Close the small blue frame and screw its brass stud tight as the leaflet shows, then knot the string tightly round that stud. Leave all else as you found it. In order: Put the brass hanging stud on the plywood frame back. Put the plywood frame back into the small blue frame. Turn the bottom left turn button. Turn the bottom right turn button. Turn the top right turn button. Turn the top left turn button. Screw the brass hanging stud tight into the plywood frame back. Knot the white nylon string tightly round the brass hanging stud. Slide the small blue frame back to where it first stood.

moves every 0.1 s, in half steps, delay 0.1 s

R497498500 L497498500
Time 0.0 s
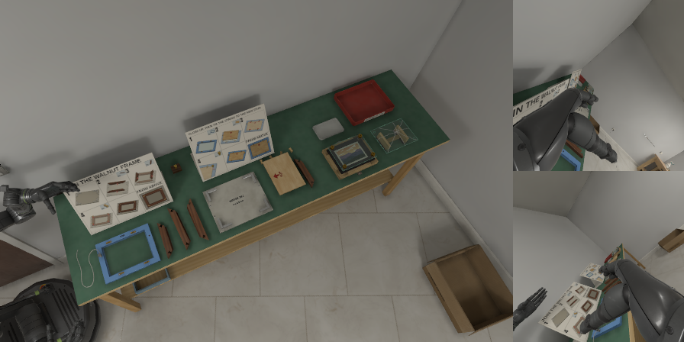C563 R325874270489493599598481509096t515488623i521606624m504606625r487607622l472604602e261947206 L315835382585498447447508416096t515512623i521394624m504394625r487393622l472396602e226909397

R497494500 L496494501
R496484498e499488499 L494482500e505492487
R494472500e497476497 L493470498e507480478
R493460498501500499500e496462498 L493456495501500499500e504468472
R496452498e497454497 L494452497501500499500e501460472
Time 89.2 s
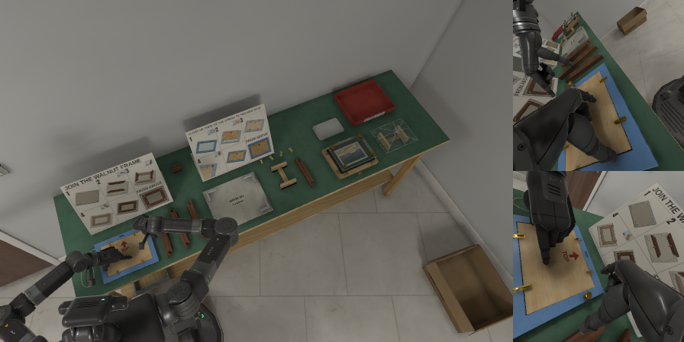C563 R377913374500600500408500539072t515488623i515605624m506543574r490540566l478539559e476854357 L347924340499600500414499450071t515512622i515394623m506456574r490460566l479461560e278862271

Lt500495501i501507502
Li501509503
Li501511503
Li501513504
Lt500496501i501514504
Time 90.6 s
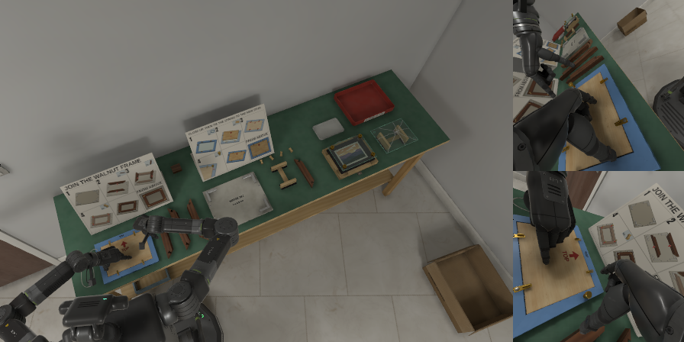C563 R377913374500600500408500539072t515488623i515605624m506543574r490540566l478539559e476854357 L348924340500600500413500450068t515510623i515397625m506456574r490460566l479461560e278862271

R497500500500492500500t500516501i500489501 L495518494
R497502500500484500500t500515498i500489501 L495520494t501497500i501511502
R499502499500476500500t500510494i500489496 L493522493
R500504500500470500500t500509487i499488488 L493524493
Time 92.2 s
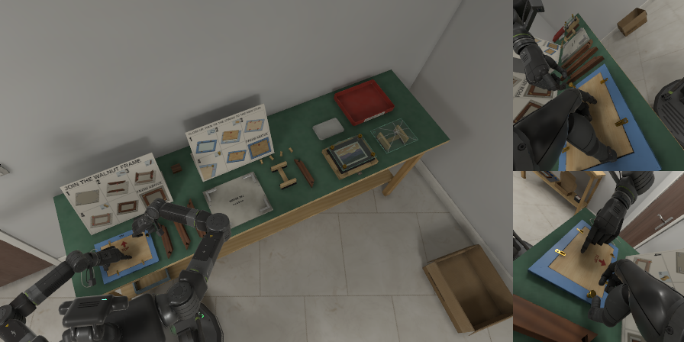C563 R376917374500600501409500458012t517527607i517565608m507543575r490540566l478539560e468853361 L348924341500600500413500450069t515511623i515397624m506456574r490460566l479461560e278862271

R499506501500462500500t500501500i500501500m499500500r499500500l501500500
R499506501499462499500t500497502m500500501r500500501l500500501
R499506501499462499500i499507503
R499506501500462500500
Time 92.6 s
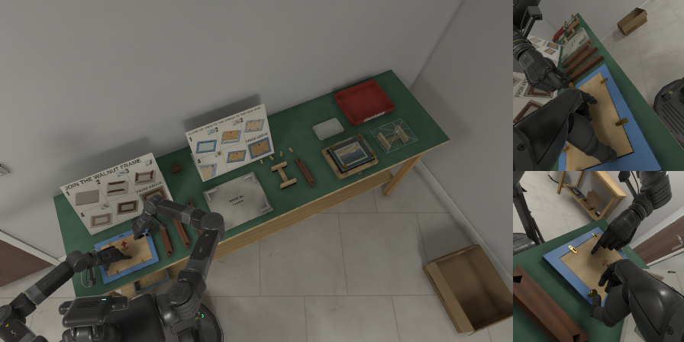C563 R376918374500600500423500436009t518529606i518564607m506543574r490540566l479539559e462854362 L348924341500600500413500450069t515511623i515398625m506456574r490460566l479461560e278862271

R500506500500462500500 Li501511502
R499506499500462500500 Lt501497500
R497506500500464500500
R499506501500470500500 Lt501496501
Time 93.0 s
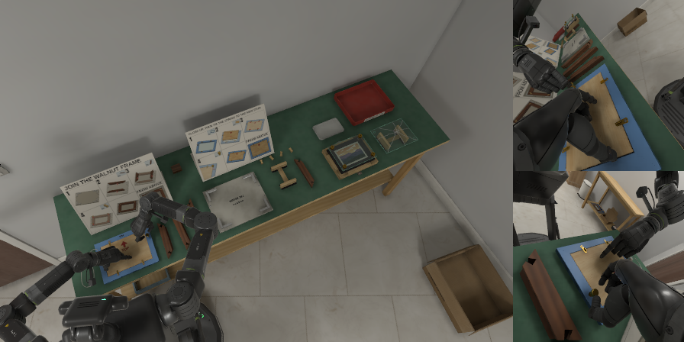C563 R376920374500600500442500419011t518528607i518566608m507543574r490540566l478539559e455855363 L348924341500600500413500450069t516511622i516397624m506456574r490460566l479461560e278862271

R500504500500478500500
R500502500501488499500
hold
hold
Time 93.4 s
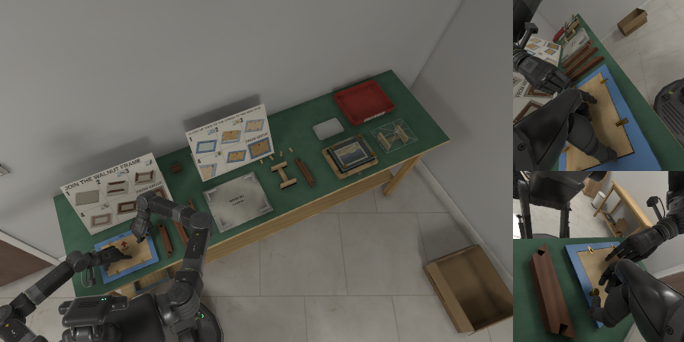C563 R376921374500600501453500412012t518528607i518566608m507543574r490540566l478539559e451856363 L348924341500600501413500450069t516512622i516398624m506456574r490460566l479461560e278862271

hold
Lt500496501
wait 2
Li500511503
hold
Lt500497500
hold
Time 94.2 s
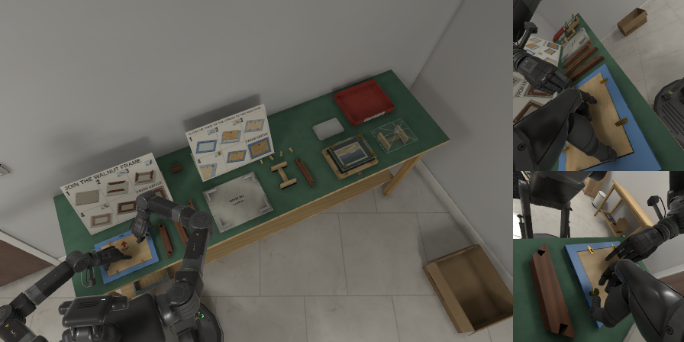C563 R376920374500600501453501412012t518528607i518566608m507543574r490540566l478539559e450855363 L348924341500600500413500450069t515511623i515398625m506456574r490460566l479461560e278862271

hold
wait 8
Li501511502
hold
hold
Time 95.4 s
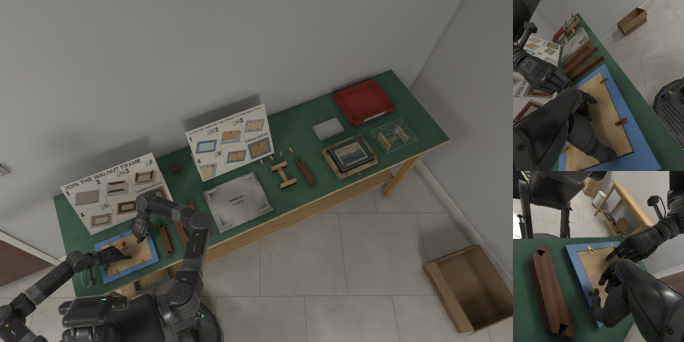C563 R376920374500600501453501412012t518528607i518566608m507543574r490540566l478539559e450855363 L348924340500600500413500450069t515511622i515397624m506456574r490460566l479461560e278862271

hold
hold
R500502500
R500506500t500501500i500499500
R499514501t500503499i500497499m500500499r500500499
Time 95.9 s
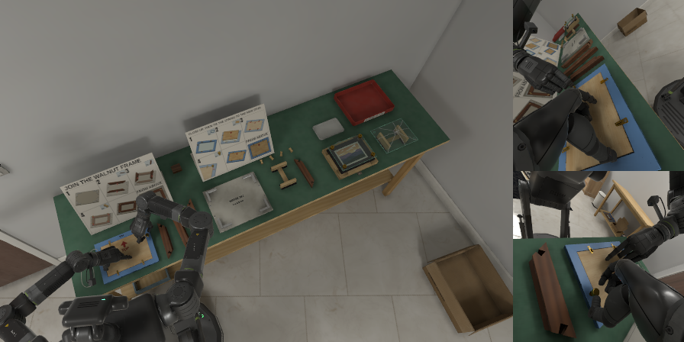C563 R376921374500600501453501412011t518528607i518566608m507543574r490540566l478539559e450856363 L348924341500600500413500450069t515511622i515397624m506456574r490460566l479461560e278862271

R499520501t500501500i500499500m499500500r499500500e490504501
R499522501
R500520500m500500501r500500501
R500516500
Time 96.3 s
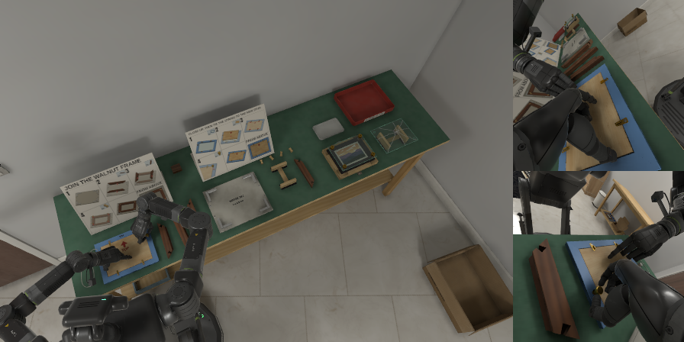C563 R376925374500600501453501412009t518529607i518565608m506543574r490540566l478539559e449857363 L348924341500600500413500450069t515511622i515397624m506456574r490460566l479461560e278862271

R500510500
hold
hold
R500502500m500501501
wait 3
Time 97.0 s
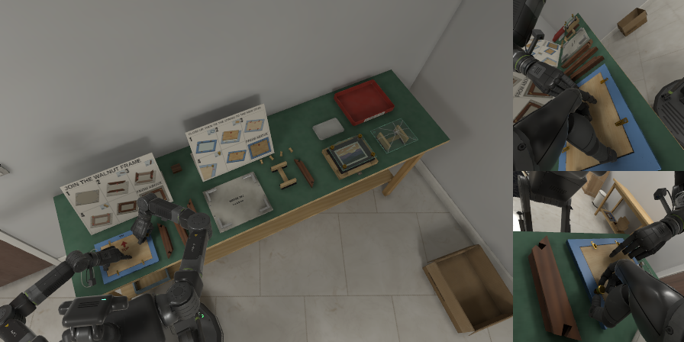C563 R376926374500600501453501412010t518529607i518565608m506544574r490540566l478539559e449857363 L348924341500600500413500450069t515511622i515397624m506456574r490460566l479461560e278862271

hold
hold
hold
hold
hold
hold
Rm499500502
hold
hold
hold
hold
hold
Rm501500501
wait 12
Rm499500501
hold
hold
Li500512503
hold
hold
Rm501500501
hold
hold
hold
Rt500503500i500497500
Rt500505500i500495500m499500500
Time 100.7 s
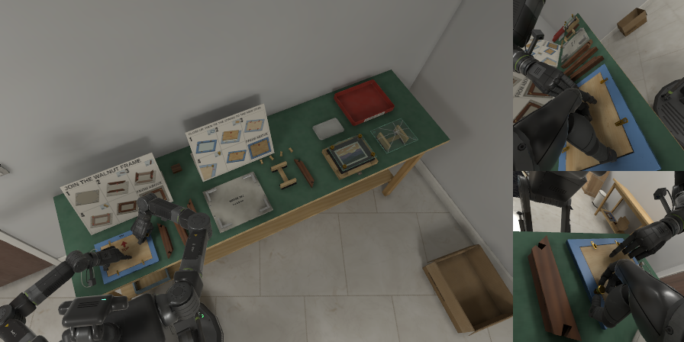C563 R376926374500600501453501412010t518529607i518565608m507543574r490540566l478539559e449857363 L348924340500600500413500450069t515511622i515397624m506456574r490460566l479461560e278862271

Ri501495500
Rt500498500i501495500
Ri501495500
Ri500495500
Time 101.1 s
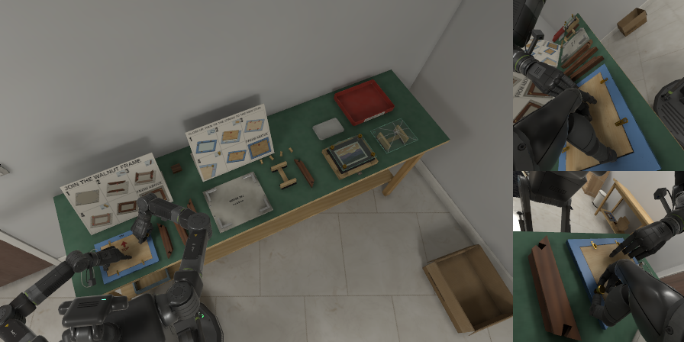C563 R376926374500600501453501412005t518530607i519558608m506543574r490540566l478539559e449857363 L348924340500600500413500450069t515511622i515397624m506456574r490460566l479461560e278862271

Rt500501499i500499499
Rt501509496i501493495m501500499r500500498l501500499 Li501512502
Rt502516493i503487491m501500497r500500497l501500497
R503500500t502519491i504483489r500500497 Li501512503
Rt502517491m500500497r500500497l501500497 Lt501497500
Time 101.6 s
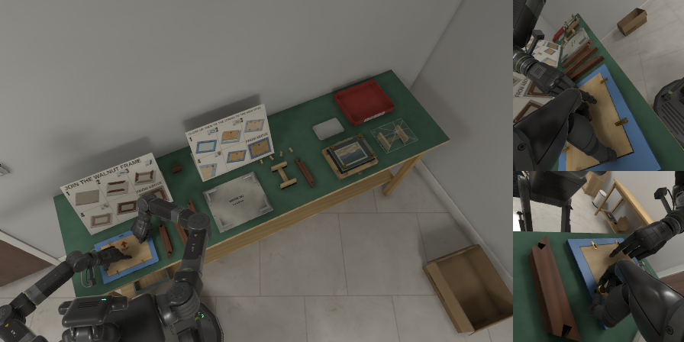C563 R376926374500600501453501412002t518533606i519556607m506544572r490540565l479539558e448857363 L348924341500600500413500450069t515511622i515397624m506456574r490460566l479461560e278862271

Rt502518490m500500497r500500497 Li501512503
R504498502500500500500m500500497r500500497l500500498
Rt502517489m500500497r500500497l500500498
Rm500500497l500501498
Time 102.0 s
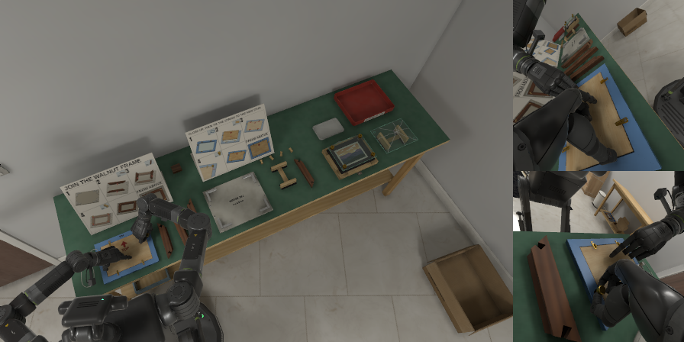C563 R375927373500600500453500412000t518535607i519555607m507544568r490540561l479539555e448858362 L348924341500600500413500450069t516511622i516397624m506456574r490460566l479461560e278862271

Rm500500497r500501497l500501498
hold
Rm500501498l500501498
Rr499501499 Lt501497501
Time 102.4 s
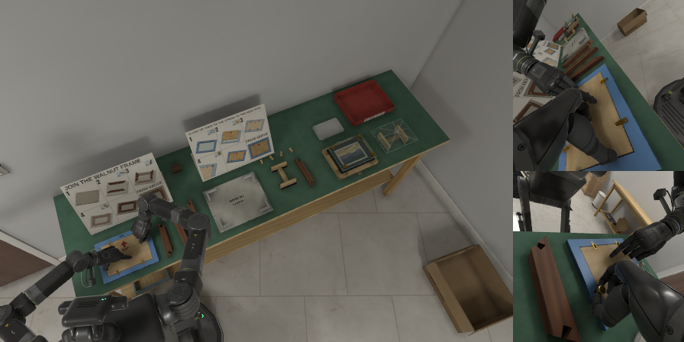C563 R375927373500600500453500412000t518535607i519555607m507544564r490541557l479540552e448858362 L348924341500600500413500450069t516511622i516397624m506456574r490460566l479461560e278862271

Li500512503
hold
Rm500501499r500502499l500501500
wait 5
Li500511502
R504500502
R504502504501504499500
R504504504501528499500
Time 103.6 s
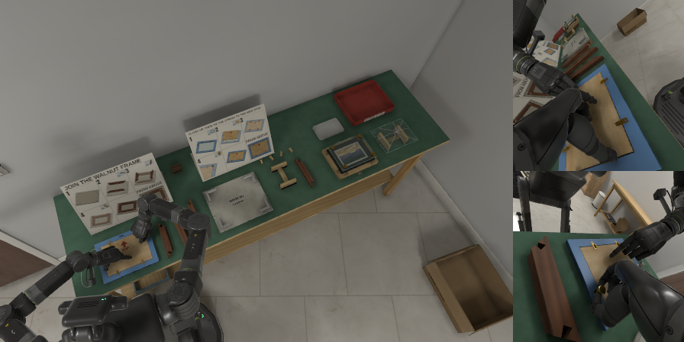C563 R375927373500600500453500412001t518535607i519555607m507546563r490543556l478542551e448858362 L348924341500600500413500450069t516511622i515397624m506456574r490460566l479461560e278862271

R504504504501556499500 Li500512503
R504504504503574500500e574498492
R504502504503580500500
R506502503501580501500
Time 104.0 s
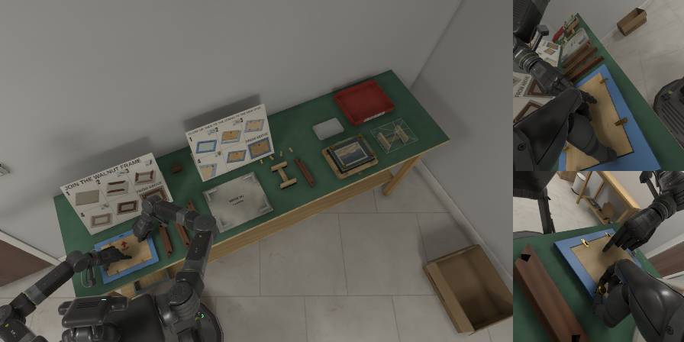C563 R376927374500600500425501434000t516535606i519555607m507546563r490543556l478542551e460858361 L348924340500600500413500450069t515511622i515397624m506456574r490460566l479461560e278862271

R506502503500580500500t505514492i503485491
R506502503500580500500t505511494i503488493m500499501
R506502503501574499500t505508496i502490495m500499502r500500501l501499501
R504502502501550501500t505505498i502493497m500499503r500499502l501499502
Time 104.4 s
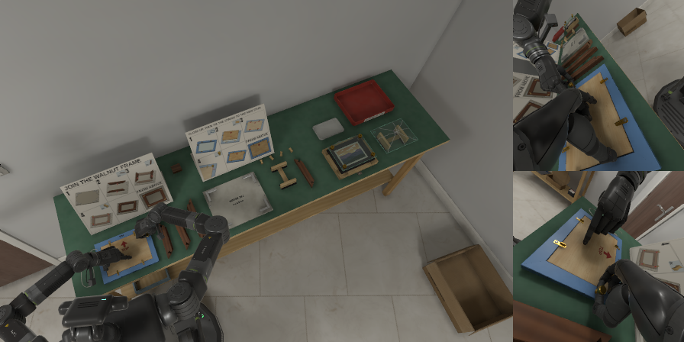C563 R376927374501600500403501475000t515536605i519555607m507545563r490543556l478542551e468857359 L348924340500600500413500450069t515511622i515397625m506456574r490460566l479461560e278862271

Rt505501500i501496499m500499503r500499503l501499503 Lt502497500
R503502500500506500500m500499504r500499503l500499503
Rt504502499r500499503l500499503
R503502500m500500503 Lt502497501
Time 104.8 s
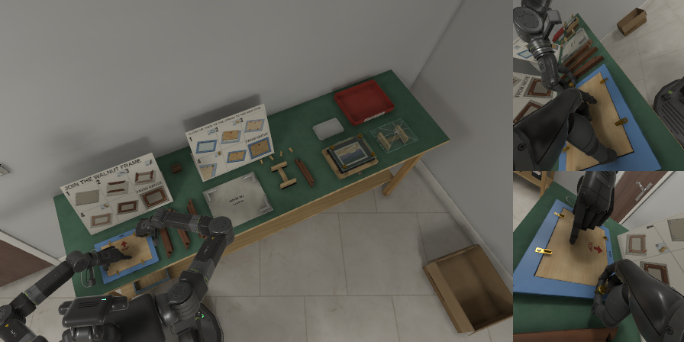C563 R376927374500600500400500496000t517534607i520555607m507544567r490542559l479540554e471856358 L348924340500600500413500450069t516511622i515397624m506456574r490460566l479461560e278862271

Rr500499502
hold
Rl501500501
Lt503497501
hold
R503502500501520499500
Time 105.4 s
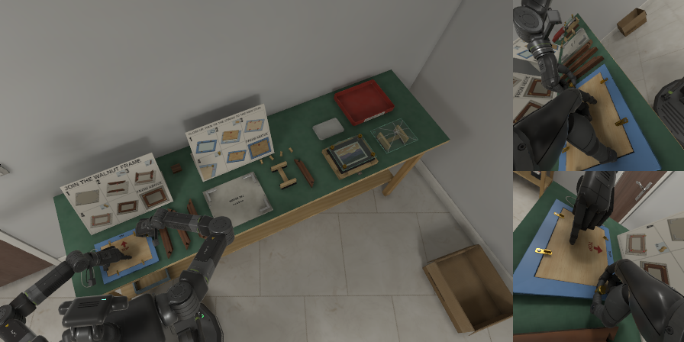C563 R376927374500600500400500496000t518534607i519555607m507543569r490540562l479540557e471856358 L348924341500600500413500450069t516511622i515398625m506456574r490460566l479461560e278862271

R506502500501548499500
R506502500500566500500 Li501511502
R504502499500574500500
R504502499500576500500
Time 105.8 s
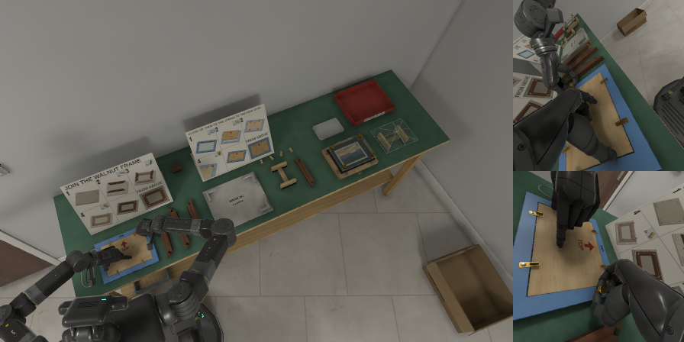C563 R376927374501600500405501533001t518534607i519555608m507544569r490540562l479540557e474859356 L348924341500600500413500450069t516511622i515397624m506456574r490460566l479461560e278862271

R503502500500578500500t500503498i500496498
R503500500501576501500e484544479
R503500500501576499500
R501500499501576499500
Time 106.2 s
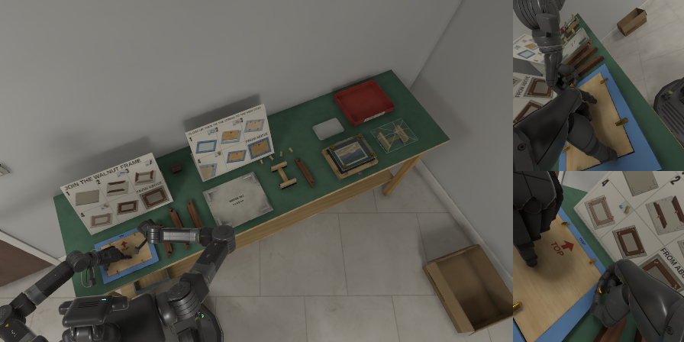C563 R377927375500600499429501570001t518534607i519555607m507544569r490540562l479540557e473866353 L348924341500600500413500450069t516511622i516397624m506456574r490460566l479461560e278862271

R500500497500576500500
R500500497500574500500
R500500497501574499500
R499500496501576499500e434538487
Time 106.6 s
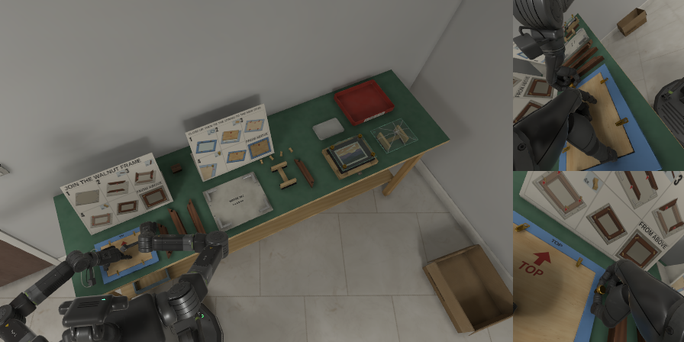C563 R378927375500600499471501596000t517534606i519555607m507544570r490540562l479540557e466874349 L348924341500600501413500450069t516511622i516397624m506456574r490460566l479461560e278862271

R496500496500574500500
R496500496500556500500
hold
R496500498
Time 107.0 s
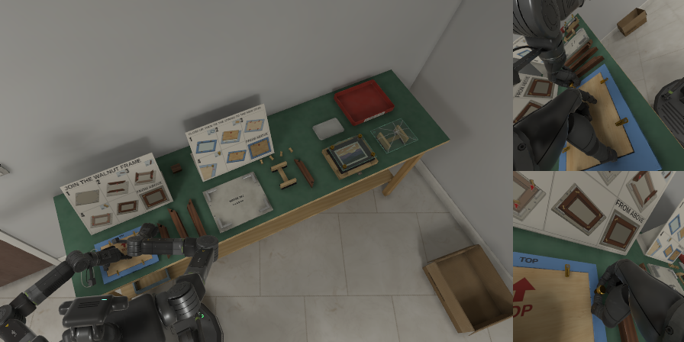C563 R378927374500600500513500599000t516534606i519555607m507544570r490540562l479540557e455881347 L348924341500600501413500450069t516511622i515397624m506456574r490460566l479461560e278862271

hold
Li500511503
R496500498500500500500
hold
hold
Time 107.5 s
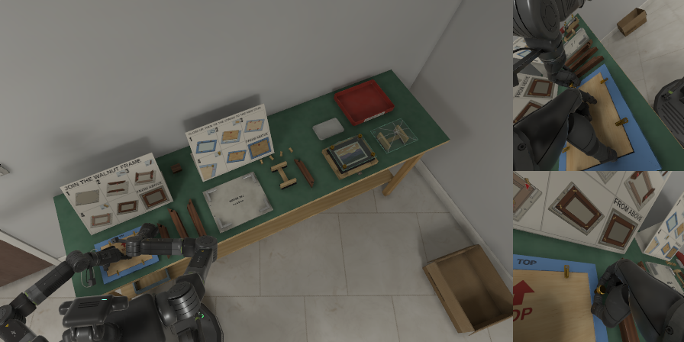C563 R378927374500600500514500599000t516534606i519555607m507544570r490540562l479540557e453881346 L348924341500600500413500450069t516511622i515397625m506456574r490460566l479461560e278862271

hold
hold
hold
hold
hold
hold
hold
hold
hold
hold
hold
hold
Rt503503498i500497499m500500501
hold
hold
hold
hold
hold
hold
hold
hold
hold
hold
hold
hold
Li501511502
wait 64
R499500501500500500500
hold
hold
hold
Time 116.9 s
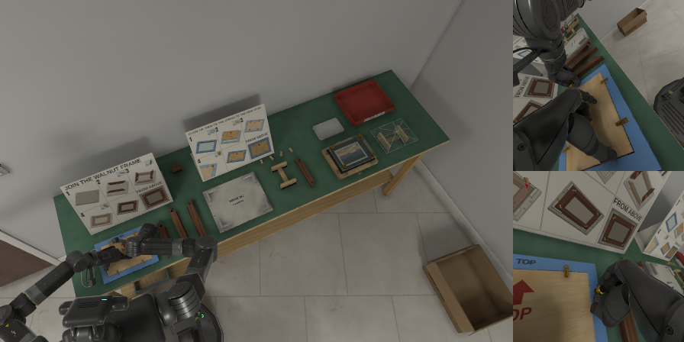C563 R378927374500600500514500599001t517533606i519556607m507544570r490540562l479540557e454881346 L348924341500600500413500450069t516511622i515397624m506456574r490460566l479461560e278862271

Ri500498500
Rt501501499i500499500
Rt500499500i500501500
hold
Rt500498500i500502500
Rt500497500i499503500
Rt500496500i499504500
Rt500495500i499507500m500500502r500500502l500500501
Rt500499500i499506501m499500503l500500502
Rm499500503r500500502
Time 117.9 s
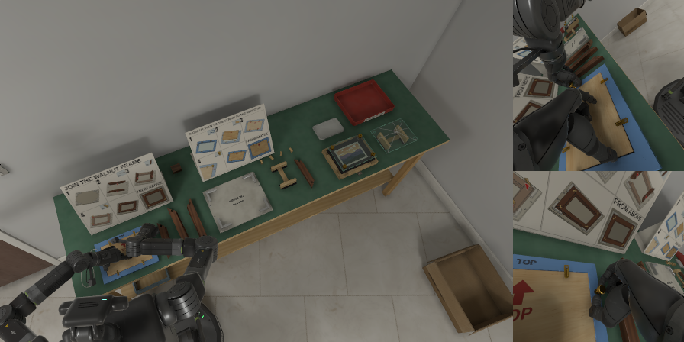C563 R378927374500600500514500599008t517529606i518561607m507543571r490540563l479540557e454881346 L348924341500600501413500450069t516511622i515397624m506456574r490460566l479461560e278862271

Rm499500504r500500502
R500498500l500499501
R499494499
R497494500499468499500m500501501
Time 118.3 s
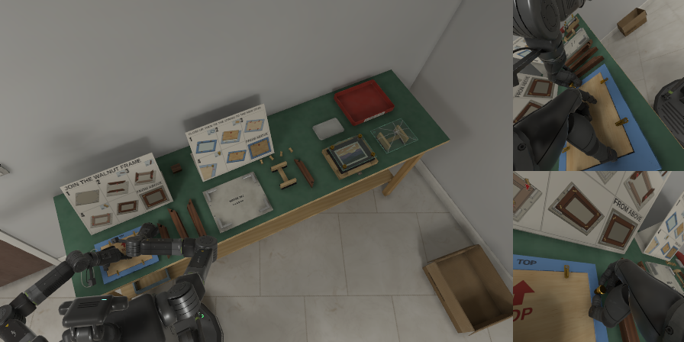C563 R378927374500600500514500599010t518529606i518565608m506543575r490540565l479539559e454881346 L348924341500600501413500450069t516511622i515397624m506456574r490460566l479461560e278862271

R497496503499426499500
R498500504500394500500m501501501e590444524
R499502501499382501500
R497500500499380501500
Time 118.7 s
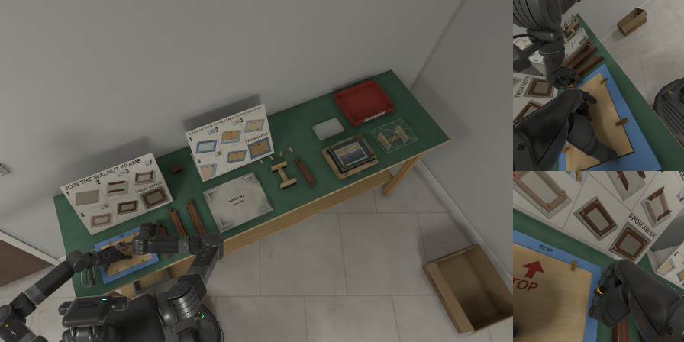C563 R378926374501600500475500597010t518529606i517565608m506544575r490540566l479539559e463876349 L348924341500600501413500450069t516511622i515397624m506456574r490460566l479461560e278862271

R497500500499382501500m500500499
R494500500499394501500e530422535
R494500500499410501500
R496498498499420501500
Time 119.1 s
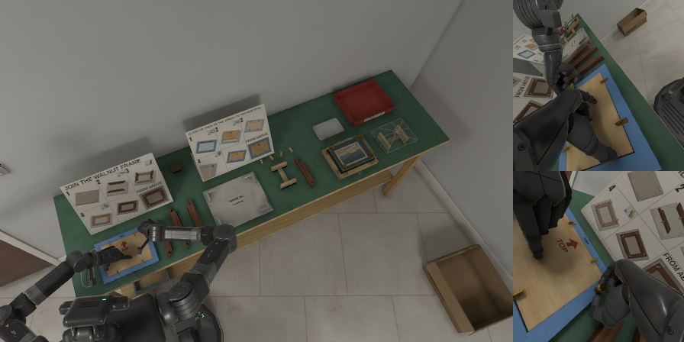C563 R377926374501600500411501545010t517529606i517565608m507544574r490540566l479539559e474858356 L348924341500600501413500450069t516511622i515398624m506456574r490460566l479461560e278862271

R496500498500422500500
R496500498500424500500
R496500498500426500500m499500502
R497500497500422500500
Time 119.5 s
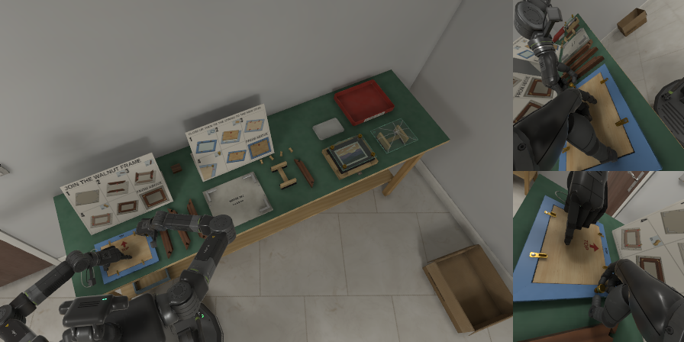C563 R377926375501600500400501501010t517529606i517565608m507544573r490540566l479539559e472853360 L348924341500600501413500450069t516511622i516397624m506456574r490460566l479461560e278862271

R497500497500410500500 Li500511503
R496500496499400501500
R497502494497390500500
R497502494499392499500m500500502
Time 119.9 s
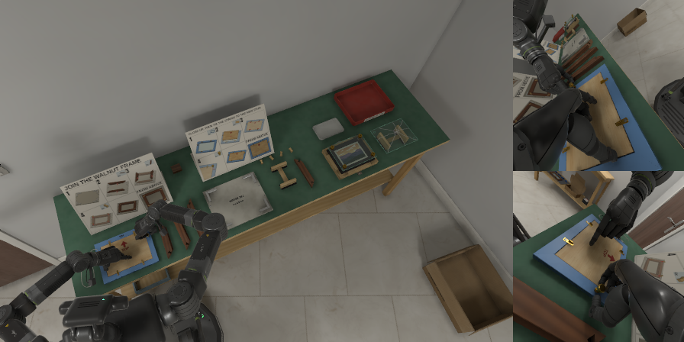C563 R377926375500600501416501446010t517529606i518565608m506543574r490540566l479539559e462855362 L348924341500600501413500450069t516511622i515398625m506456574r490460566l479461560e278862271

R500500497500426500500
R501500499500466500500
hold
hold
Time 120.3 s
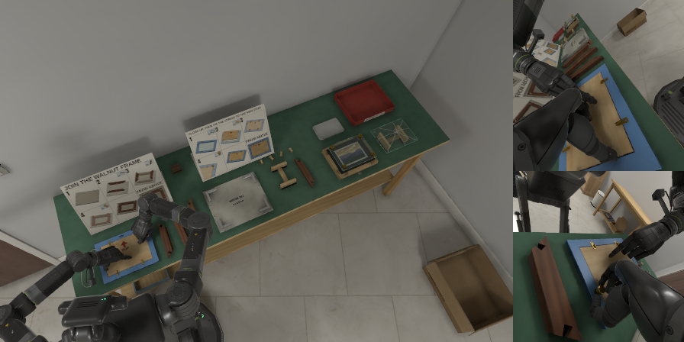C563 R376926374499600500452500412010t518529606i517565608m506543575r490540566l479539559e449856363 L348924341500600500413500450069t516511622i515397625m506456574r490460566l479461560e278862271

R503502500m501500501
hold
Rm500501500
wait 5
Rm500500501
Rt500502500i500498500
Rt500505500i501495500
Ri501495500
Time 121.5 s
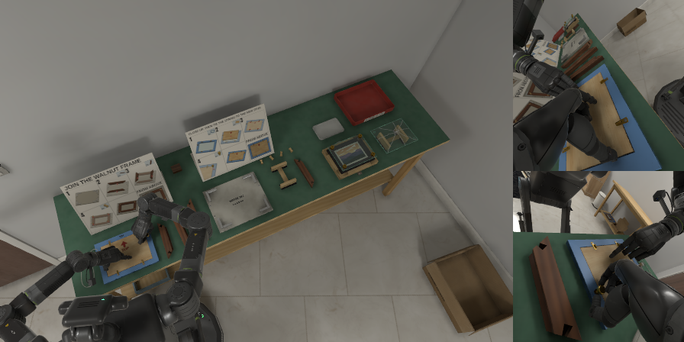C563 R376926374499600500453500412009t518530606i518564608m506544574r490540566l479539559e449856363 L348924341500600500413500450069t516511622i515397625m506456574r490460566l479461560e278862271

Rt500501500i501495500
R503502500t500498500i500495500
Rt501503497i501495497m500500499
Rt501511494i502490493m500500497r500500497l501501498
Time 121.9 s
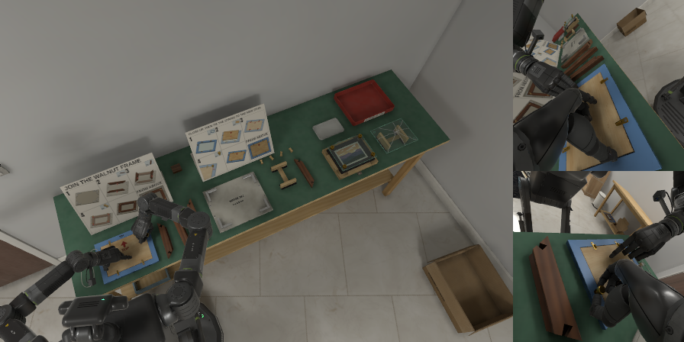C563 R376926374499600500453500412005t517531607i518559609m506544574r490540566l479539559e449856363 L348924341500600500413500450069t516511622i515397625m506456574r490460566l479461560e278862271

Rt502518491i503485490m500500497
Rm500500497r500500497l501500497
Rt502517491i503485490m500500497r500500497l500500498
Rt502517491i503485491m500500497l500500498
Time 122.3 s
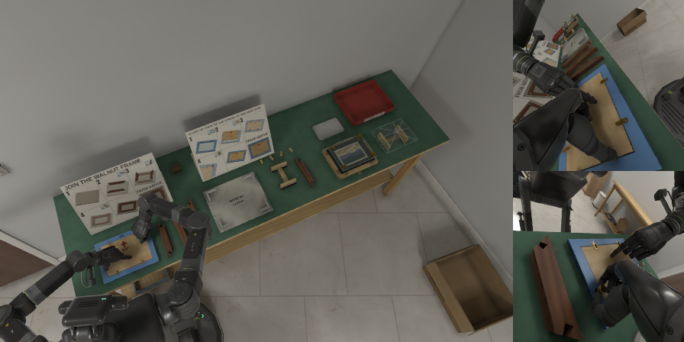C563 R376927374500600500453500412000t518535605i519555606m506544569r490540562l479539556e449856363 L348924341500600500413500450069t516511622i516397625m506456574r490460566l479461560e278862271

Rm500500497r500500497l500500498
R504494502501500499500t502517489m500500497l500501498
Rt502518489i503485492m500500497r500501497l500501498
hold
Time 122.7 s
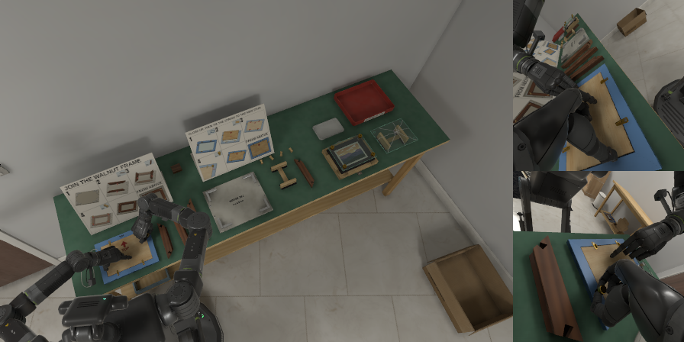C563 R376927374500600500453500412000t518536606i519554606m506544565r490540559l479540554e449856363 L348924341500600500413500450069t516511622i516397625m506456574r490460566l479461560e278862271

Rm500501498r500501498l500501498
hold
Rt502519488i503484491r499501499 Li499511502
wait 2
Rt502519487r500501499
hold
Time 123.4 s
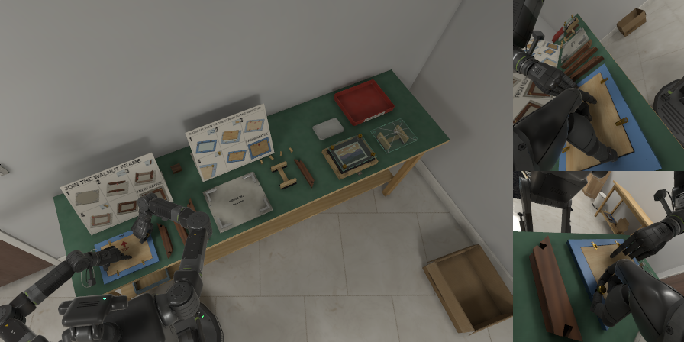C563 R376927374500600500453500412000t518536607i519554607m506545563r490542556l478541551e448856363 L348924341500600500413500451069t516511622i515397624m506456574r490460566l479461560e278862271

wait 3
R504496502501530499500
R504496502501558499500
R506496503503576500500e577496492
R506496503503580500500
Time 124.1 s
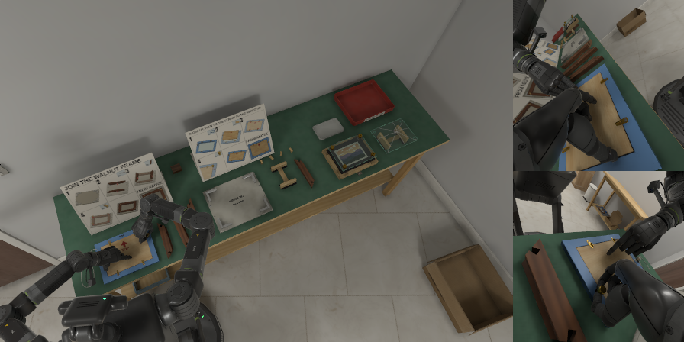C563 R376926374500600500434500425000t516536607i519554607m506545563r490543556l478541551e457857362 L348924341500600500413500451069t516511622i515397624m506456574r490460566l479461560e278862271

R506496503500582500500
R506496503500580500500
R506498503501580499500e554476494 Li500512503
R506496503503576500500t504520486
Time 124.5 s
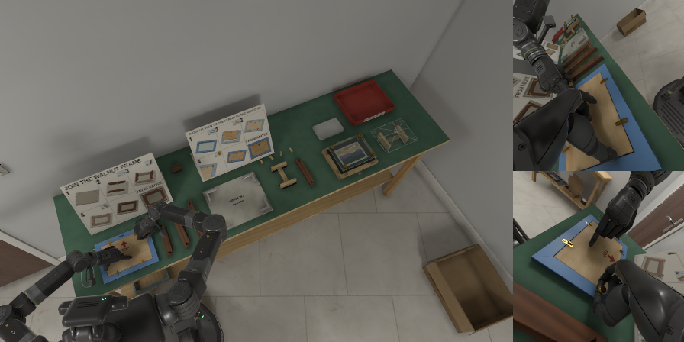C563 R376926374501600500408500461000t516536607i519554607m506545563r490543556l478541551e466856360 L348924341500600500413500451069t516511622i515397624m506456574r490460566l479461560e278862271

R504496502501552501500
hold
hold
hold
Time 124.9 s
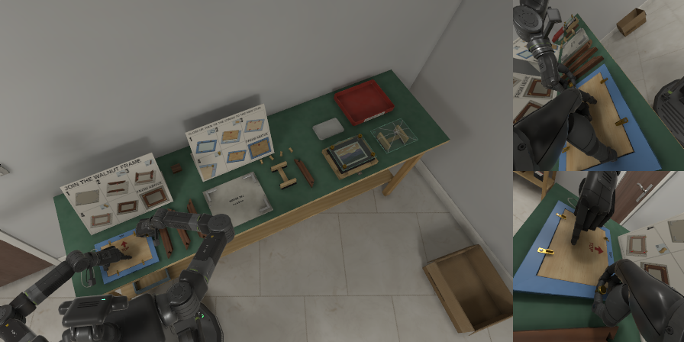C563 R376926374500600500400500495000t516536607i519554607m506545563r490543556l478541551e471853360 L348924341500600500413500451069t516511622i515397625m506456574r490460566l479461560e278862271

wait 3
Li501511502
R504496502501516499500
R504498502500542497500
R504498502500564497500
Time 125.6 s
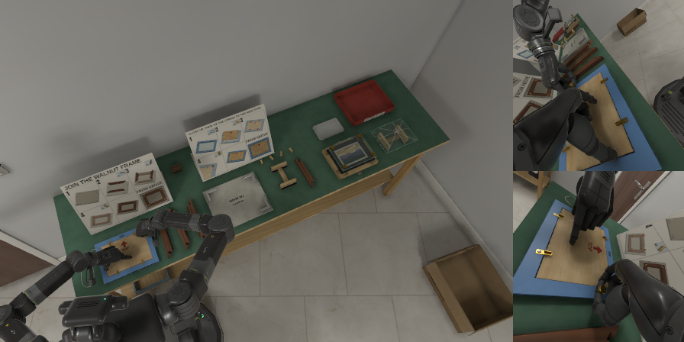C563 R377926374500600500400501506000t516536607i519554607m506545563r490543556l478541551e472853359 L348924341500600500413500450069t516511622i516397624m506456574r490460566l479461560e278862271

R506498500500574500500t505520485i503484492 Li500512503
R506498500500576500500
R504496502500578500500
R504496502501578499500
